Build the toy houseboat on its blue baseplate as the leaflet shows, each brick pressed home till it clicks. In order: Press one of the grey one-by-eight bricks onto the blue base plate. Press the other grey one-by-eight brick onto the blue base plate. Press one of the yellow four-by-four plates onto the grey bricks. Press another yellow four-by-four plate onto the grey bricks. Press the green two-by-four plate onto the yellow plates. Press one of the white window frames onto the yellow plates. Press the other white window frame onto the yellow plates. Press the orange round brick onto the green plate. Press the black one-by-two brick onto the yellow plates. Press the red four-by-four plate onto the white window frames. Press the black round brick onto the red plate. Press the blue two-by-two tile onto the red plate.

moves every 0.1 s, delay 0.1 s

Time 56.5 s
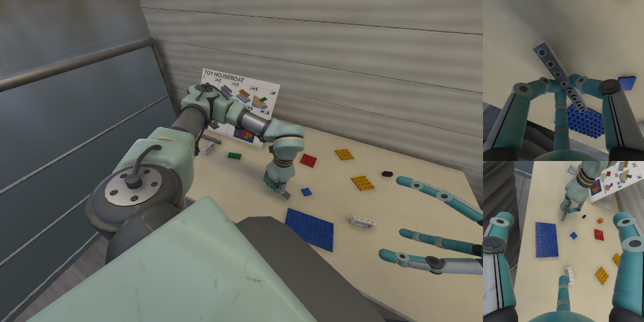C549 R578578277442556559573503569142t500418647i571541647m429541647e623588188 L533630331503600502578497562009t500518646i506492642m495492642e470561362

L511490494505523496500
L512492493505523497500
L512493493505523497500
L512494492505524497500
L513495493506524497500
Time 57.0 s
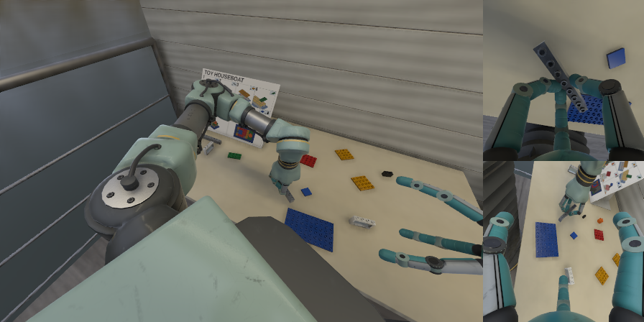C549 R578578277442556559573503569142t500418647i571541647m429541647e623588188 L539627328509599507594489531009t500518646i506492642m495492642e475558362

L513496493506523497500
L513496493506523497500
L513496493506523497500
L513496493507523497500
L514497492507523497500
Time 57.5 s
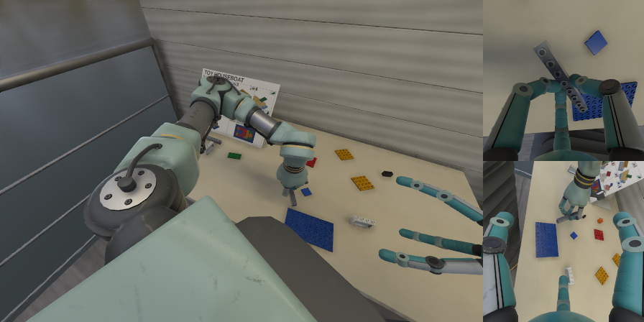C549 R578578277442556559573503569142t500418647i571541647m429541647e623588188 L545625326517598512599484497009t500518646i506492642m495492642e481555361

L513497493507523497500
L513497493507523497500
L513496493508523497500
L513497493508522497500
L514496493509522498500
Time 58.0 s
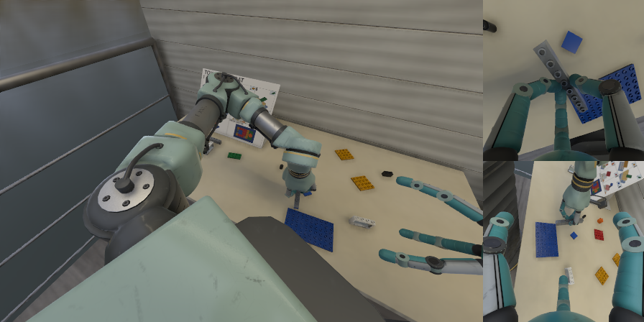C549 R578578277442556559573503569142t500418647i571541647m429541647e623588188 L550625323524596515592482466009t500518646i506492642m495492642e485554361

L513496494507522500500
L513495493506523502500
L513495493504523504500
L513495492503523506500e517486495
L513496491502523507500e519484494
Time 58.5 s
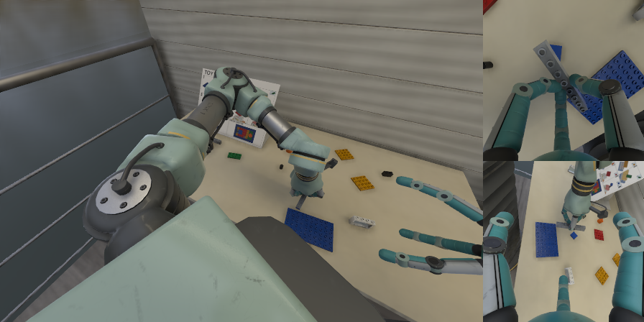C549 R578578277442556559573503569142t500418647i571541647m429541647e623588188 L556623321528595515576488436009t500518646i506492642m495492642e491550359

L511497490502523508500e520486493
L509497488501523508500
L506499486501523507500
L504501485500523507500
L502502485500523507500
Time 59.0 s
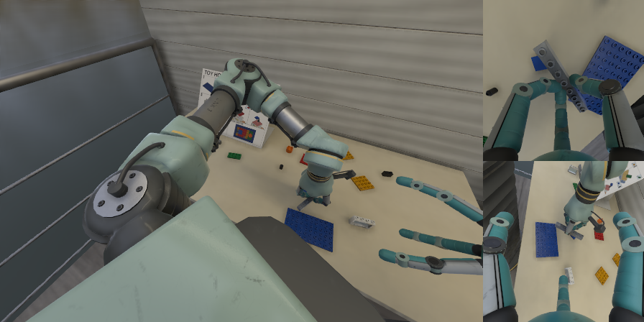C549 R578578277442556559573503569142t500418647i571541647m429541647e623588188 L561623315520598508548497412009t500518646i506492642m495492642e500544356

L501503486500523507500
L500504485500523507500
L499505486500523507500
L499506486500523507500
L498507487499523506500
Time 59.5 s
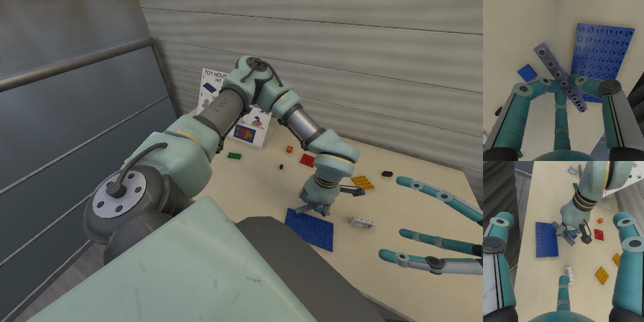C549 R578578277442556559573503569142t500418647i571541647m429541647e623588188 L561625310512599503519501402009t500518646i506492642m495492642e505542354

L498508487498523506500
L498509488498523506500
L498510489498523506500
L498511491498523505500
L498512492498523505500
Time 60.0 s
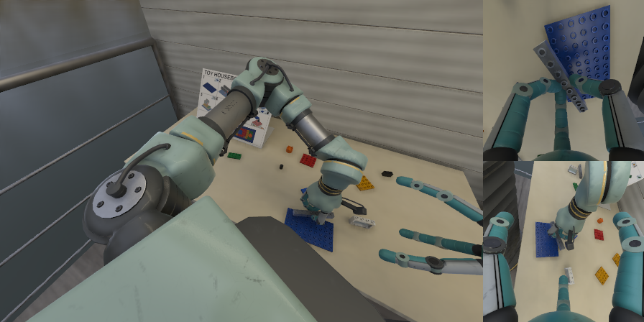C549 R578578277442556559573503569142t500418647i571541647m429541647e623588188 L560630304503600498482498402009t500518646i506492642m495492642e512543350

L498513495498519504500
L499513497498515503500
L499509499
hold
hold
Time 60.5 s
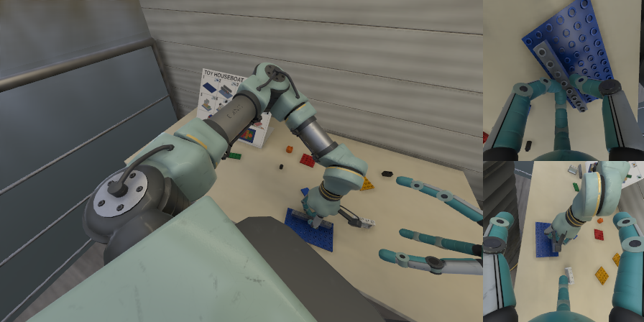C549 R578578277442556559573503569142t500418647i571541647m429541647e622588188 L560634303498600495463495407009t500518646i506492642m495492642e515545349

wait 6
L499499500500501500500
L499500500
L499501500
L499501499
L499501499
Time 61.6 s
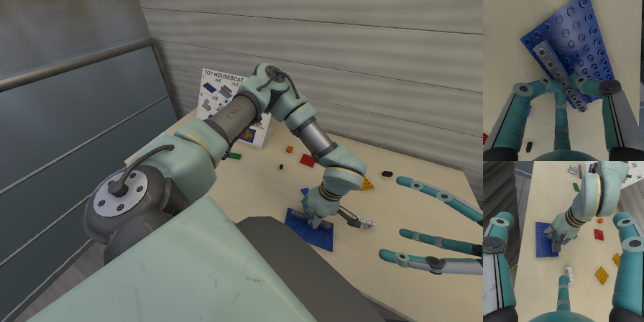C549 R578578277442556559573503569142t500418647i571541647m429541647e623588188 L560635303498600495462495408009t500518646i506492642m495492642e515545349

L499501499
L499502500
L499502500
L499505500
L499508500
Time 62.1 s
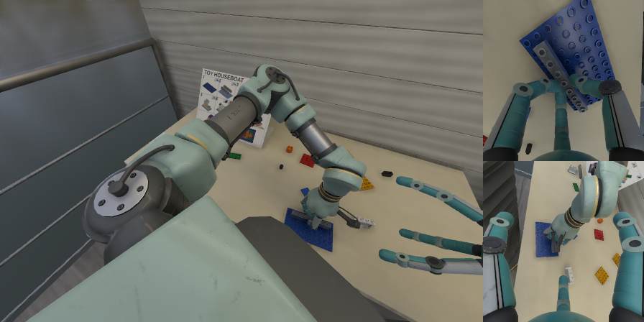C549 R578578277442556559573503569142t500418647i571541647m429541647e623588188 L560636303498600495462495408009t500518646i506492642m495492642e515546349

L499511500
L499513500
L499515500
L499515501
L499516501
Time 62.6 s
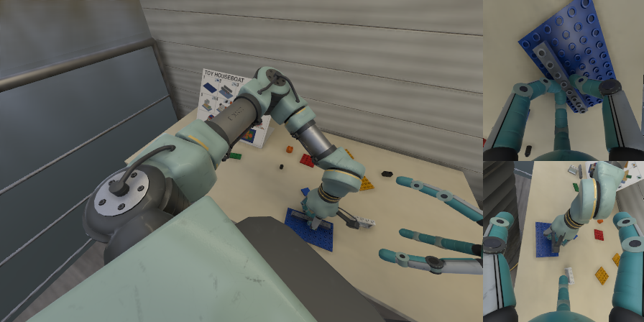C549 R578578277442556559573502569142t500418647i571541647m429541647e623588189 L561637303498600495462494408009t500517645i505491641m495491642e516547349

hold
hold
R508498492 L499507501t500479490
R517496482 L499499501
R528494469 L499498501
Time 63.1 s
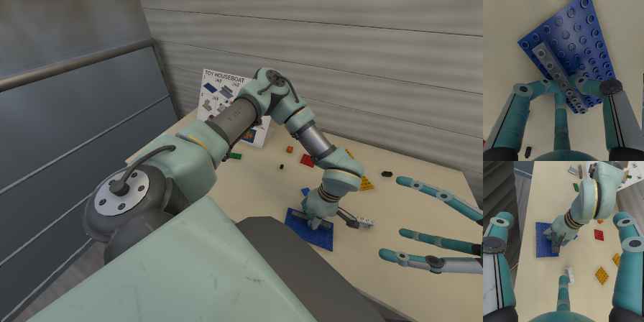C549 R579578277442556559573502569142t500418647i571541647m429541647e623588188 L561637303498600494462494408009t500517645i505491641m495491642e516547349

R534492460 L499498500t500484492i489510491m512511491
R536491455 Lt500494497i496504497m504504497
R536491456e496485453 L498498499501500500500t500501499i500499500m500499500
R530493463e495488463 L498495500t500502499i501499500m498499500
R523494473 L498491500t500503500i502499500m497499500
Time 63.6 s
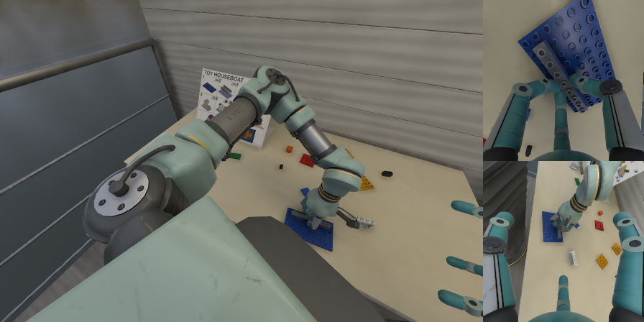C549 R594575259442556560573502568142t500418647i571541647m429541647e622581165 L560636303497600495462494408012t500519645i506490642m494490643e515546349

R513496484 Lt500503500i503499500m497499500
L498492501t500503500i504498500m496498500
L496487503500497499500t500503500i509498502m491497502
L493479506501494498500t500502501i510498503m490498503
L486479514502488497500t500502501i510499503m491499503
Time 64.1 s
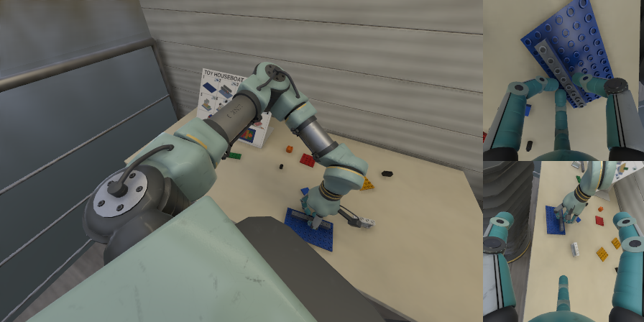C549 R599574254442556559573502569142t500418647i571541647m429541647e621579161 L559633303498600495464495407024t500524645i513488643m486488644e513543350

L479485522503482496500m494499502
L474493528503478495500i504499501
L473496530503476494500t500501500i502499501
L472498530503476494500m498500500
L472499530503476494500i501500501
